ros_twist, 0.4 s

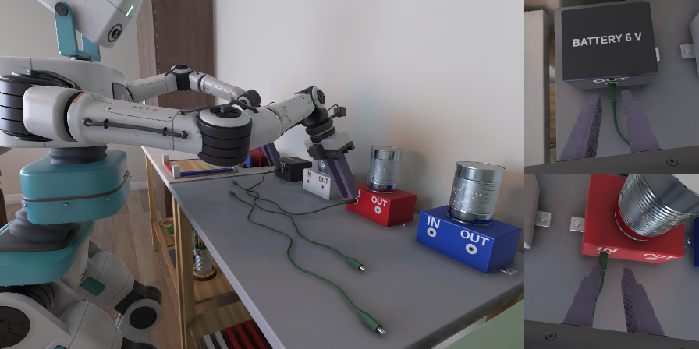R 694 -190 66, 45 -10 -89, 12 -98 17, 28. L 631 200 63, 43 10 -90, 23 -97 0, 28. Base. Camera 261 -803 295, 29 92 -25, 95 -30 2

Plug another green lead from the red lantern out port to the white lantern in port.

right_twist: {linear: {x: -0.078, y: -0.123, z: 0.038}, angular: {x: 0.10, y: -0.05, z: -0.68}}
right_gripper: {position: 0.056}
left_twist: {linear: {x: -0.090, y: -0.019, z: 0.046}, angular: {x: 0.01, y: 0.01, z: 0.68}}
left_gripper: {position: 0.056}
cmd_vel: {linear: {x: 0.000, y: 0.000}, angular: {z: 0.000}}
